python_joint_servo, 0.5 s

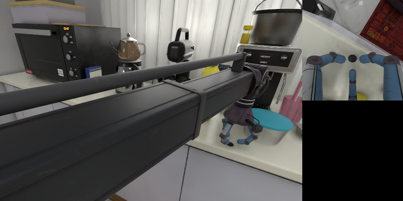R joints 21 211 215 0 -90 -111, 848 -311 797, 0 0 -100, 0 100 0, 37, tips 0 -27 132, 23 13 132, -23 14 132. Torso joints 551. Camera 303 -246 1154, 82 40 -41, 45 -89 4
arm.servo_j([0.367, 0.211, 0.215, -0.003, -1.579, -1.937])
arm.gripper.move(0.037)
arm.move_thumb(0.000, -0.027, 0.132)
arm.move_index(0.023, 0.013, 0.132)
arm.move_middle(-0.023, 0.014, 0.132)
torso.move(0.551)

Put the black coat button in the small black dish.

torso.move(0.541)
